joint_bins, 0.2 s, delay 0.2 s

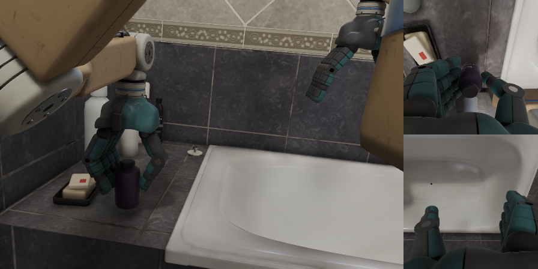R joints 72 -5 53 8 -115 -64, 659 1 295, 0 0 -100, 0 100 0, 156, tips 0 -96 181, 43 93 184, 14 93 184, -14 93 184, -43 93 184. L joints 12 46 91 46 -97 94, 454 492 90, 0 0 -100, 0 -100 0, 44, tips 0 37 180, 43 -33 183, 14 -33 183, -14 -33 183, -43 -33 183. Torso joints 360. Camera -178 266 373, 96 11 -26, 14 -99 8

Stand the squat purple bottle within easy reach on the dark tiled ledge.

128 128 128 128 128 128 255 128 128 128 128 128 128 128 128 128 128 128 128 128 128 128 127 127 127 127 130 127 48 128 128 128 128 128 128 128 128 128 128 128 128 128 128 128 128
